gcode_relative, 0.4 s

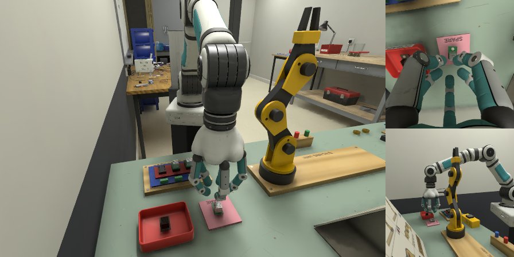R 651 150 886, 0 0 -100, 60 80 0, 29, tips 0 -22 146, 21 -7 147, 13 18 146, -13 18 146, -21 -7 146. Base. Camera 983 153 1188, -89 -14 -44, -15 99 -1

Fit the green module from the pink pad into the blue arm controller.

G91 G1 X-2.4 Y4.4 Z0.2 A0.2 B0.0 C-0.5 S28.8
